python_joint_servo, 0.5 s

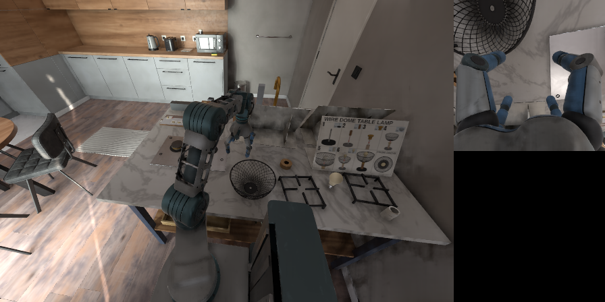R joints 73 38 26 83 -1 71 -56, -40 -562 1003, 0 0 -100, 58 -81 0, 121, tips 0 -71 158, 70 0 158, 0 70 158, -70 0 157. Torso joints 588. Base. Head -83 43. Camera -50 81 1565, 9 -73 -68, -99 -12 0
arm.servo_j([1.270, 0.660, 0.447, 1.445, -0.011, 1.246, -0.972])
arm.gripper.move(0.121)
arm.move_thumb(0.000, -0.071, 0.158)
arm.move_index(0.070, 0.000, 0.158)
arm.move_middle(0.000, 0.070, 0.158)
arm.move_ring(-0.070, 0.000, 0.157)
torso.move(0.588)
base.move(0.000, 0.000, 0.000)
head.move(-1.448, 0.752)

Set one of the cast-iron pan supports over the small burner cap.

arm.servo_j([1.428, 0.811, 0.389, 1.530, -0.010, 1.226, -1.110])
arm.gripper.move(0.122)
head.move(-1.446, 0.752)
